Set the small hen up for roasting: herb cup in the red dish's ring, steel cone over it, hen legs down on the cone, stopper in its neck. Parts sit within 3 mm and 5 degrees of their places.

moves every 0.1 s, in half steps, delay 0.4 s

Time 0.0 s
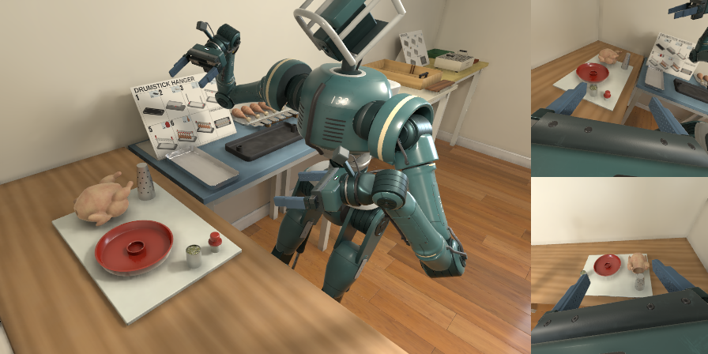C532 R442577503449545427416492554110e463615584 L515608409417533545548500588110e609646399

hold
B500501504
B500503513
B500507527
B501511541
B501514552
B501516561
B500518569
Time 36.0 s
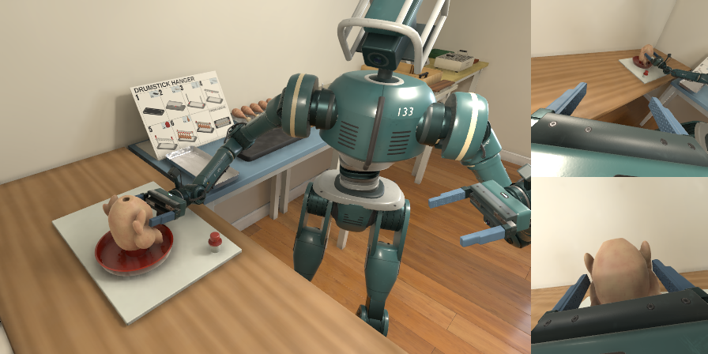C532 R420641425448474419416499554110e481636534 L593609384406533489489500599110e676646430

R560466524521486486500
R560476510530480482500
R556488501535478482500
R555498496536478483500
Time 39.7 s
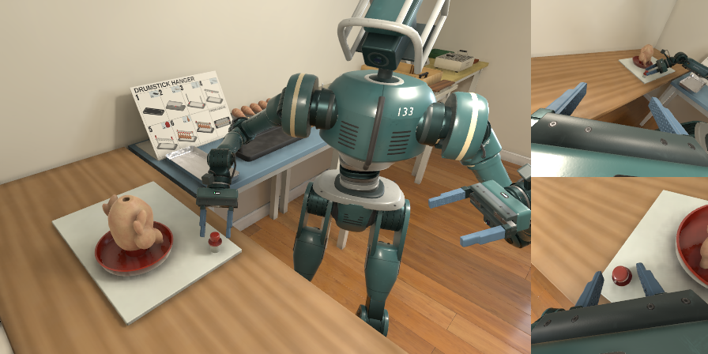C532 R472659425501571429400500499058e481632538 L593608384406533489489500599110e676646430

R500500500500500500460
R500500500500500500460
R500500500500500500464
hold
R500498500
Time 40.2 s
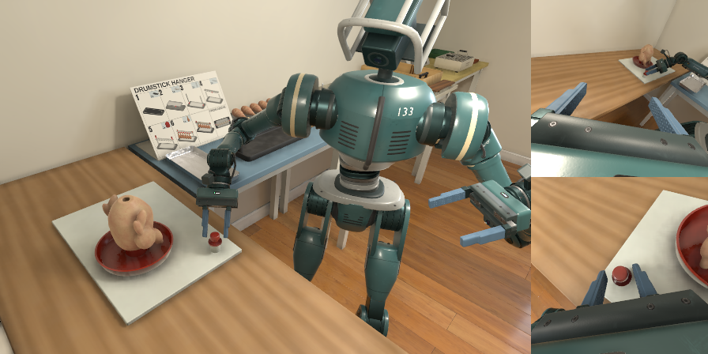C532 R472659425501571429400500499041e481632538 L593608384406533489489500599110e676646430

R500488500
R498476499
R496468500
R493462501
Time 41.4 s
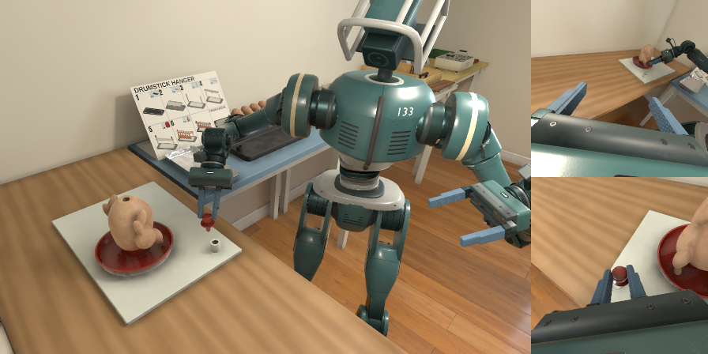C532 R466642426496571429400500505026e476629535 L593608384406533489489500599110e676646430

R420442509499546502500
R423446508500542500500
R427454504500530500500
R435464503501516503500
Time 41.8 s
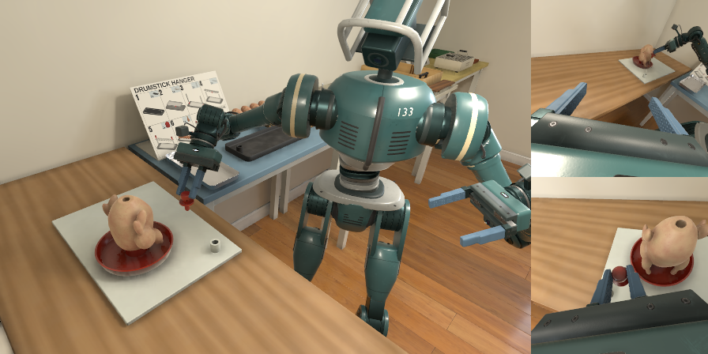C532 R452627427475571434407501537026e468625530 L593608384406533489489500599110e676646430

R447476501
R462486498500502500500
R480492496
R492498498
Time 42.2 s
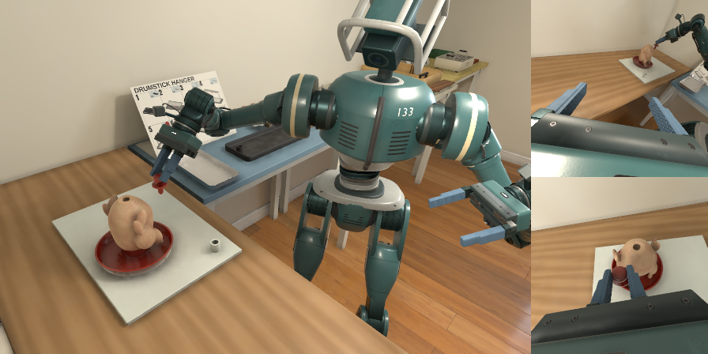C532 R438617428459571442419501558026e460619523 L593608384406533489489500599110e676646430

R498500499
hold
hold
R491500495
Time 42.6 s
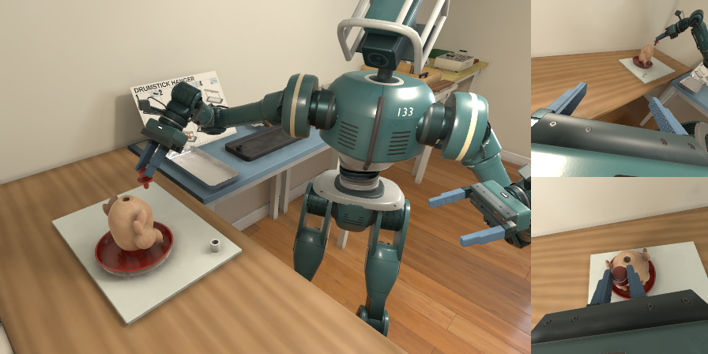C532 R429613428458571444420501561026e458616521 L593608384406533489489500599110e676646430

R483500489
R474502481e489480492
R468502476e486472492
R465504476
R469504478
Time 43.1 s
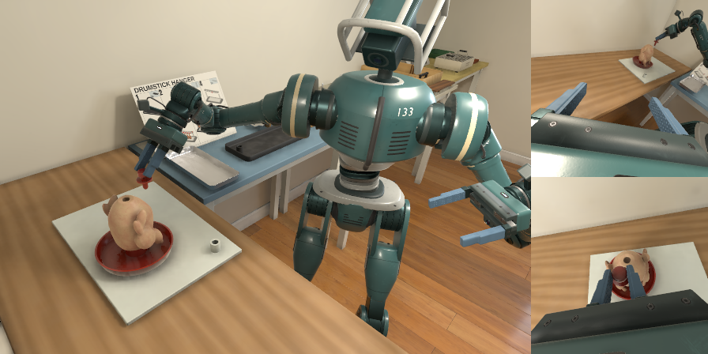C532 R429613428457571444420500561026e457616521 L593608384406533489489500599110e676646430

R476506482
R483506489
R491506495
hold
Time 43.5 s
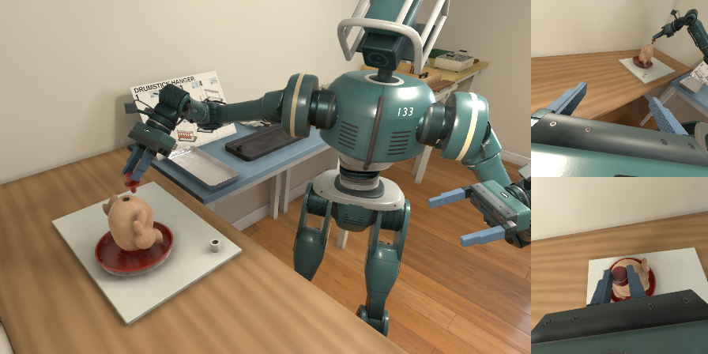C532 R423614423458571444420501561026e455611519 L593608384406533489489500599110e676646430

hold
hold
R501506498502500501500
R501514498
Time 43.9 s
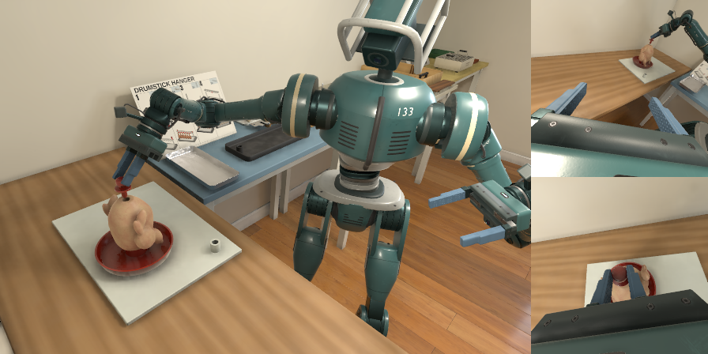C532 R418615420458571444420501561026e453609518 L593608384406533489489500599110e676646430

R502518501
R501520503
R500524500
R500528500
R500524500
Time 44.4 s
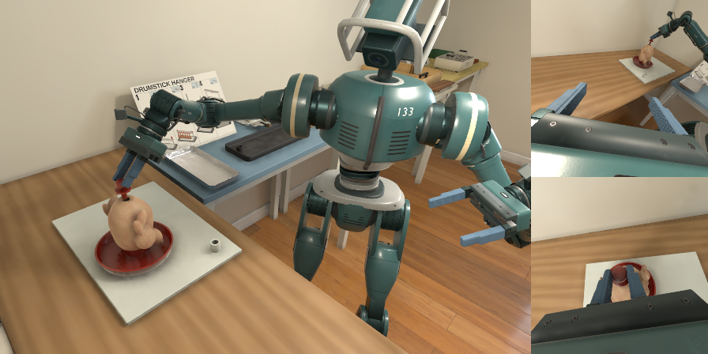C532 R418617420457571444420500561026e454609518 L593608384406533489489500599110e676646430

R500518500
hold
hold
hold
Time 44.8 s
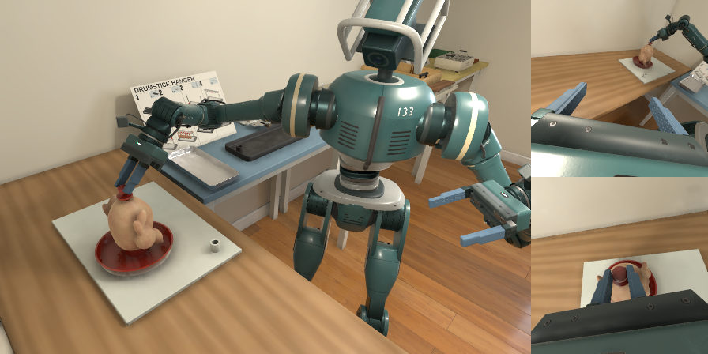C532 R418621420457571444421500561026e455611519 L593608384406533489489500599110e676646430

R500502500502500501540
R498502499502500501540
R498500499500500500540
R500494500500500500535
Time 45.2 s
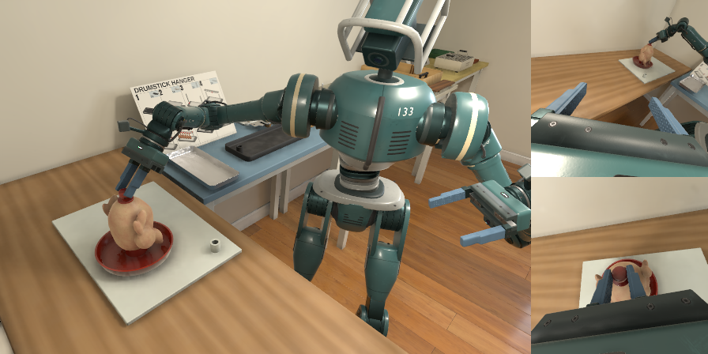C532 R418623420457571444420500561026e455612520 L593608384406533489489500599110e676646430

R505486503
R510476508
R518462517
R527452526
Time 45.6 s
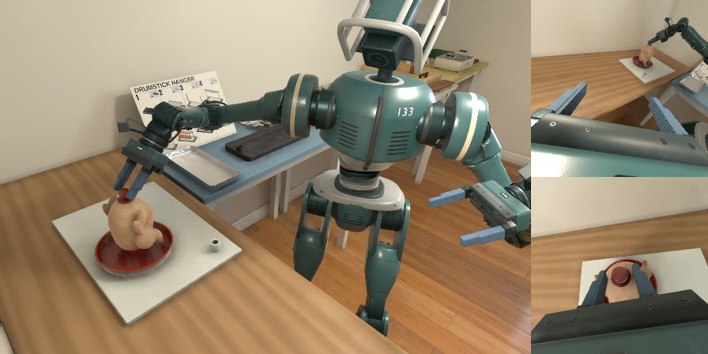C532 R418624420457571444421500561049e455612520 L593608384406533489489500599110e676646430

R541444534
R550442538498500499500
R554446539
R554454539
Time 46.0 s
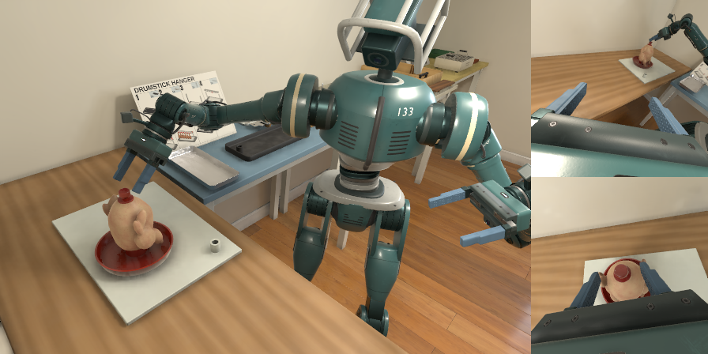C532 R420619422457571444420499561070e455612520 L593608384406533489489500599110e676646430

R548462533
R542472527
R532480520e498492504
R522486514e498492504
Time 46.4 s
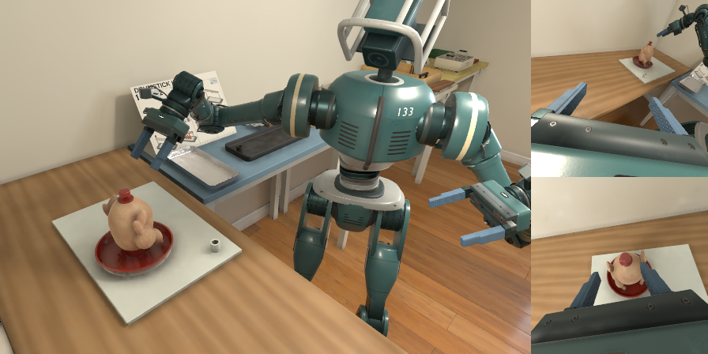C532 R430607430457570443420500561070e457615520 L593608384406533489489500599110e676646430

R511492508
R505496503
hold
hold
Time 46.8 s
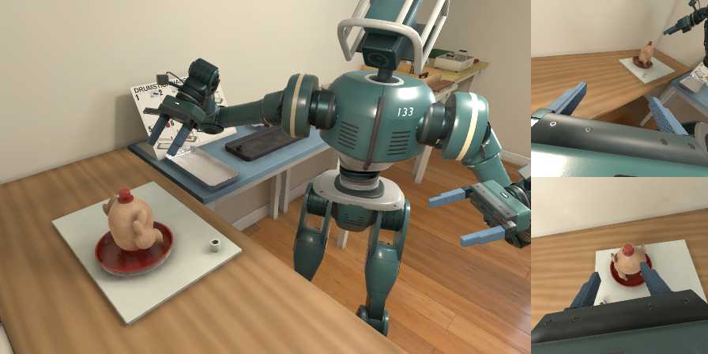C532 R439600437457570444420499561070e457615520 L593608384406533489489500599110e676646430

hold
hold
hold
hold
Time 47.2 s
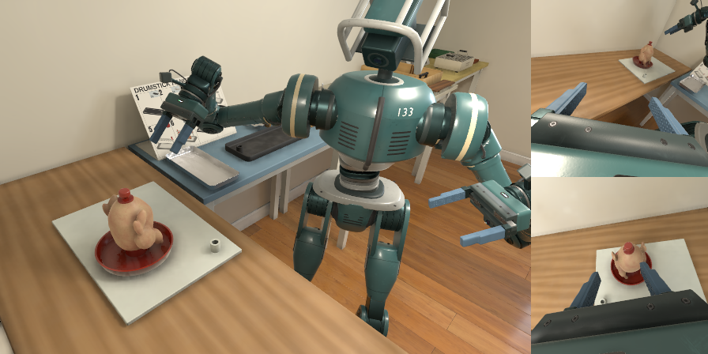C532 R440600437457571444420499561070e456614520 L593608384406533489489500599110e676646430

hold
hold
hold
hold
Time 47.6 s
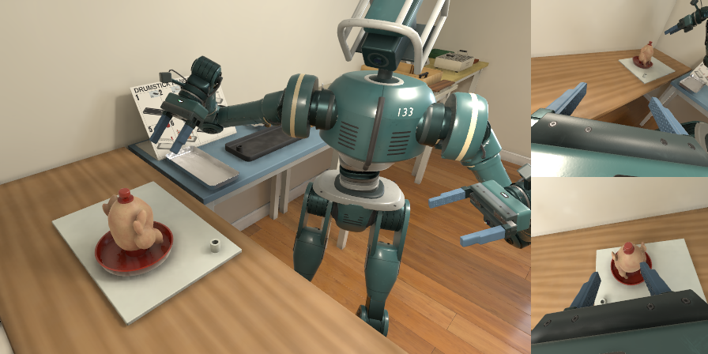C532 R440600437457571444420499561070e456614520 L593608384406533489489500599110e676646430

hold
hold
hold
hold
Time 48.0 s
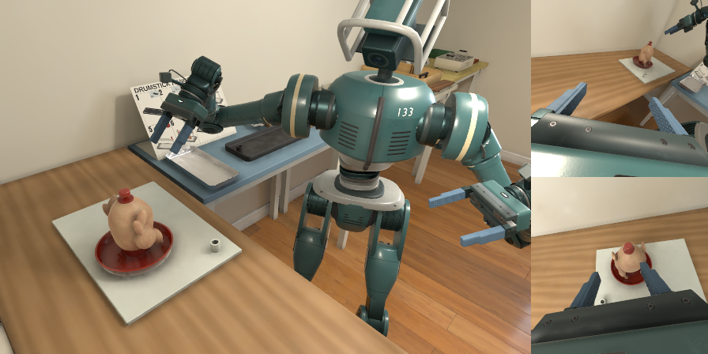C532 R440600437457571444420499561070e456614520 L593608384406533489489500599110e676646430

done
